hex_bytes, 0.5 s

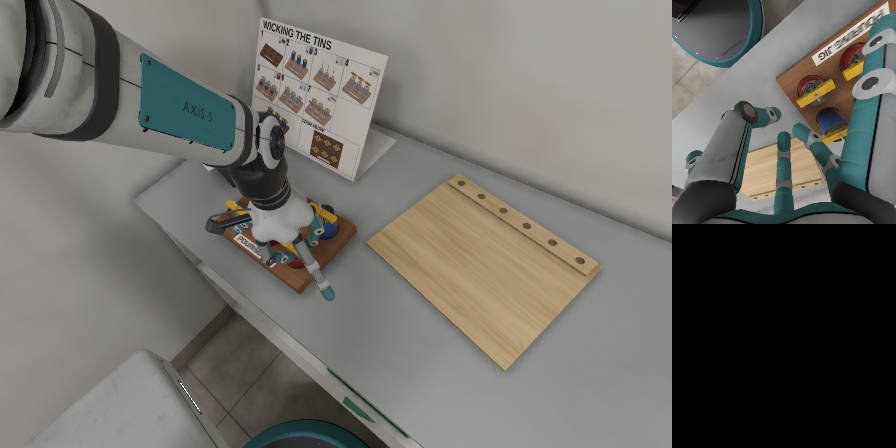R -137 522 344, 1 100 3, 63 -3 78, 22, tips 0 -19 147, 111 -36 131, 11 16 147, -11 15 147, -112 -36 130. Base. Camera 672, -10 80 60, 99 12 0

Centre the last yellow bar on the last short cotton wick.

4725E05DB8377EE7FFDB6800800800800800800800800800800800800800800800800800800
